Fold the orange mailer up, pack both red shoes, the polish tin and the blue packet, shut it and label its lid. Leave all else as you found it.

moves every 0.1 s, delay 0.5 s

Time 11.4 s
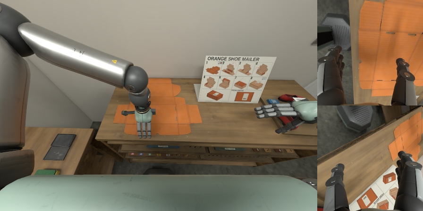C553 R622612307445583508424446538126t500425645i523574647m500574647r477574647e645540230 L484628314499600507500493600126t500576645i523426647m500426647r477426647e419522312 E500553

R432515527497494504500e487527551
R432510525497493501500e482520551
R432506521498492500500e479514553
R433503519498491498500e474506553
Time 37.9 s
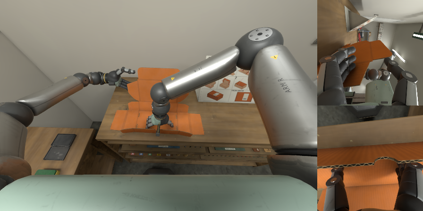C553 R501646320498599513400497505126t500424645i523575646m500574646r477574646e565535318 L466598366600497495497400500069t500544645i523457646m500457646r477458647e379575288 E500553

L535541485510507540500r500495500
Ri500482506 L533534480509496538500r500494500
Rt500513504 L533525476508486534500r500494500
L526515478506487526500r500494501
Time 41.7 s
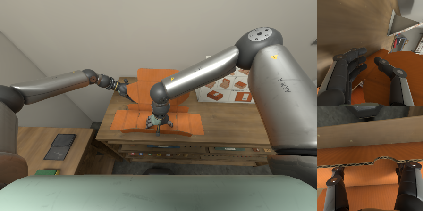C553 R501646320498599513400497505126t500425646i523574647m500574646r477574646e565535318 L467631366587550503550413502014t500516643i523485646m500485646r477489646e380563293 E500553

L517504485501498499500t500500501i500502500m500502500r500499500
L516506478500515500500t500496499i500503499m500502500r500502500
Ri500479505 L509506473499523499500t500493497i500505499m500504499r500503499
Rt500510503i500479505 L506505469499524499500t500502501i500499501m500500501r500497501
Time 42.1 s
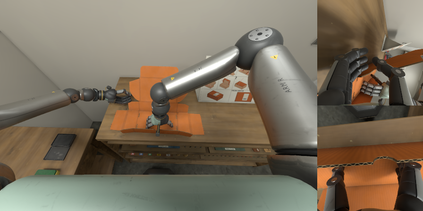C553 R502645320498599513400497505126t500425646i523573647m500574646r477574646e566535319 L449634366582539541535408517012t500515644i523485647m500485646r477488646e366569271 E500553

Ri500480505 L508503466500522500500m500499501
Rt500510503 L513500465500520500500i500497501
Rt500510503 L517500468499518500500r500497501
L521500473500516500500
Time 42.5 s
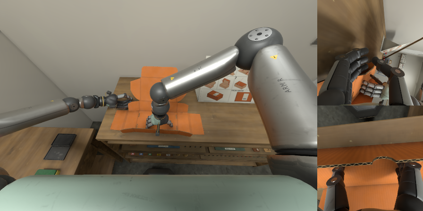C553 R501646320498599513400497505126t500426646i523573647m500574646r477574646e565535319 L454636357588538530536407512006t500511643i523489646m500488646r477490646e366570271 E500553

Rt500509503 L523500478500510500500
Ri500481505 L525501479r500501500
L526501484
L525500492t500502501
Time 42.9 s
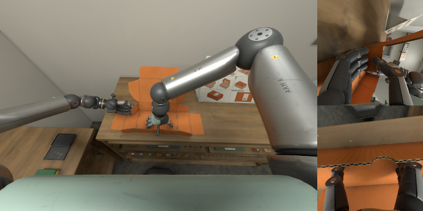C553 R501646320498599513400497505126t500425645i523573647m500574646r477574646e565535319 L459637342593537503537407501009t500514644i523487647m500487647r477486647e367568275 E500553

L525500503t500501501
Rt500508503 L524501513
Ri500482505 L517501512
hold
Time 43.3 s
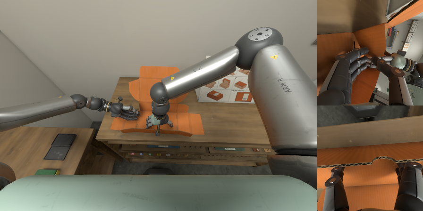C553 R501646320498599513400497505126t500425645i523573647m500574646r477574646e565535319 L470637333593537495537407498009t500514644i523487647m500487647r477486647e369569277 E500553

hold
L500500500
Ri500483505
Rt500507503i500483505
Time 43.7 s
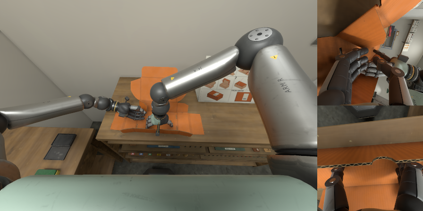C553 R501646320498599513400497505126t500425645i523573647m500574646r477574646e565535318 L479637336593537494537407498010t500515645i523487647m500487647r477487647e372571282 E500553

Ri500483505
Ri500483506
hold
Ri500484506
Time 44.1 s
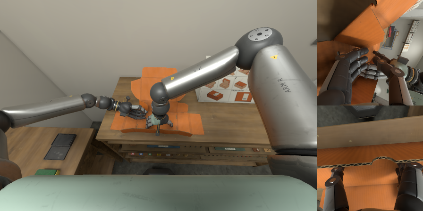C553 R501646320498599513400497505126t500425645i523573647m500574646r477574646e565535319 L479637336593537495537407498010t500515645i523487647m500487647r477487647e373571282 E500553

hold
Ri500484505
Rt500506502
hold
Rt500505502i500485504
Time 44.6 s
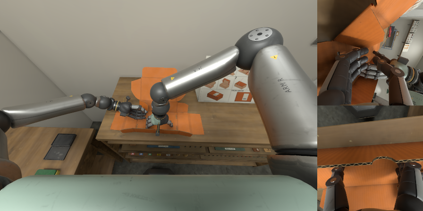C553 R501646320497599513400497505126t500426645i523573648m500574646r477574646e565535319 L479637336593537495537407498010t500515645i523487646m500487647r477487647e373571282 E500553

hold
hold
Ri500486504
hold
Rt500505502 L502501501
Ri500487504
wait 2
L489499495e495492496
Rt500504502i500488504 L476498491e489489488
L469496491500500502500e487491484
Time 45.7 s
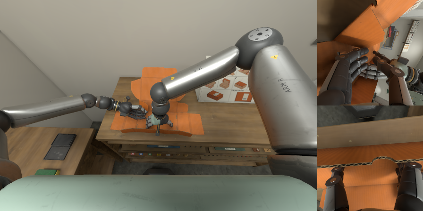C553 R501646320497599513400497505126t500425645i523573647m500574646r477574646e565535319 L479638337593537495537407498010t500515645i523487646m500487647r477487647e373571282 E500553

L466497493500500504500e487489482
L462496494500500507500
L458497493500501509500
L457496489501501511500
